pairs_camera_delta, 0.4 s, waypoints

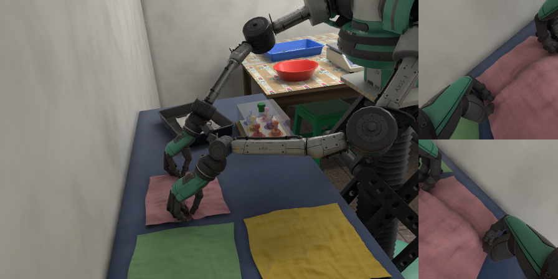R -92 110 1145, 10 90 42, -95 21 -23, 1, tips 15 40 122, 21 52 124, 4 60 125, -12 52 122, -28 54 109. L -55 195 963, 9 88 47, 99 -11 1, 9, tips 16 -38 122, 21 -55 124, 4 -69 125, -12 -59 122, -28 -60 109. Base. Camera 608, -11 -89 -44

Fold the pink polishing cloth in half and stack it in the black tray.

R: position x=+0 y=-13 z=-6 rotation rx=+0.0 ry=+0.2 rz=-0.2 grip=+43 thumb thumb_x=+0 thumb_y=-23 thumb_z=+2 index index_x=+0 index_y=+25 index_z=+1 middle middle_x=+0 middle_y=+16 middle_z=+0 ring ring_x=+0 ring_y=+23 ring_z=+0 little little_x=+0 little_y=+21 little_z=+0 | L: position x=+2 y=+1 z=+0 rotation rx=+0.0 ry=+0.2 rz=-0.6 grip=-6 thumb thumb_x=+0 thumb_y=-1 thumb_z=+0 index index_x=+0 index_y=+2 index_z=+0 middle middle_x=+1 middle_y=+6 middle_z=-1 ring ring_x=+0 ring_y=+2 ring_z=+0 little little_x=+0 little_y=+1 little_z=+0 | base forward=+0 left=+0 turn_left=+0.0
